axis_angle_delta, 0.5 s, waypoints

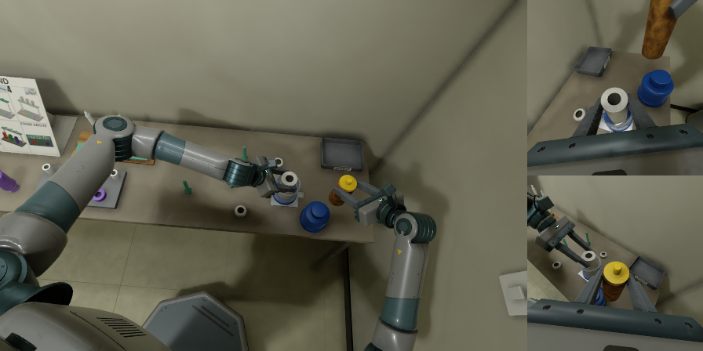R 737 -189 244, 39 66 -64, 86 -50 0, 54. L 713 -18 122, 57 -45 -69, -62 -79 0, 55. Base. Camera 256 -139 1076, 40 19 -90, 54 -84 6

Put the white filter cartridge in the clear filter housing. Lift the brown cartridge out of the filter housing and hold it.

right position: 0.1 -0.1 0.0; rotation: -0.31 0.39 -0.87 0.9; gripper: 4.4
left position: 0.0 0.0 -0.2; rotation: 0.88 0.07 0.47 0.7; gripper: 7.4
base: -0.1 0.0 0.0
